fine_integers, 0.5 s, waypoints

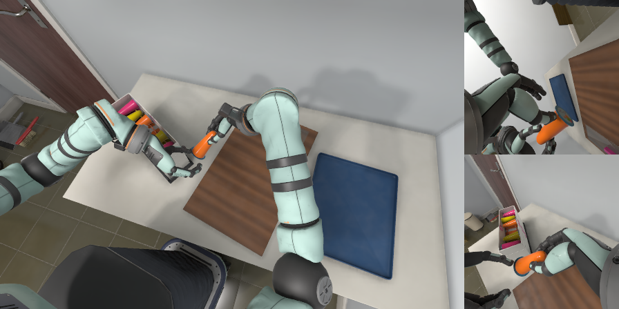R 510 -53 302, -59 47 -66, 79 49 -36, 17, tips 13 24 104, 18 55 106, 3 54 105. L 440 -32 286, 60 -43 -67, 60 80 3, 37, tips 13 -15 105, 18 -64 106, 3 -64 105. Base. Camera 304 -234 760, 36 22 -91, 43 -90 -5
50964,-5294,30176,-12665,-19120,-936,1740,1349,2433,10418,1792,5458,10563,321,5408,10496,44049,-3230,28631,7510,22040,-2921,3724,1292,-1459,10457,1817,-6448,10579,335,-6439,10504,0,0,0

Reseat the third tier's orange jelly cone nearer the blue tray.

48653,-5814,30211,-12334,-19963,-1276,246,1463,3428,10134,1695,4672,10359,341,5093,10394,46128,-4080,28724,6862,22371,-3150,3750,1307,-1432,10459,1822,-6456,10577,339,-6448,10499,0,-40,1
